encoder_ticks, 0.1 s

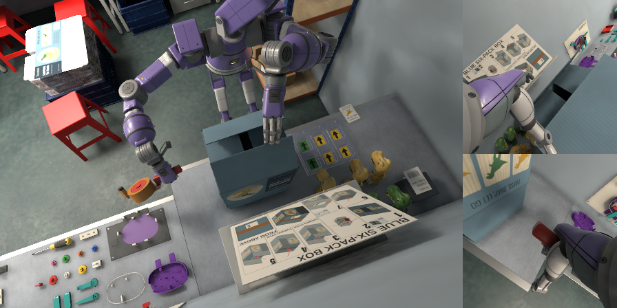R joints 97 71 -70 81 88 -73 1, 509 -426 963, -32 3 -95, 94 16 -31, 28, tips 3 -3 122, 21 41 65, 6 40 66, -9 26 74. L joints 138 18 -66 79 75 -93 41, 557 -9 1311, 11 -3 -99, -94 33 -12, 96, tips 15 36 106, 21 -129 107, 4 -130 108, -12 -131 105. Torso joints 436. Base. Camera 919 -176 2097, -35 2 -94, 27 96 -8
3155,2859,1256,2973,3052,1213,2061,28,3,-3,122,21,41,65,6,40,66,-9,26,74,3618,2248,1299,2946,2901,995,2518,96,15,36,106,21,-129,107,4,-130,108,-12,-131,105,436,0,0,2048

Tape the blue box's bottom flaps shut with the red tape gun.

3155,2839,1310,2916,3126,1273,2127,28,4,0,123,20,43,62,6,41,62,-9,25,73,3611,2246,1306,2923,2919,997,2474,96,16,36,106,21,-130,106,4,-130,108,-12,-131,105,436,0,0,2048
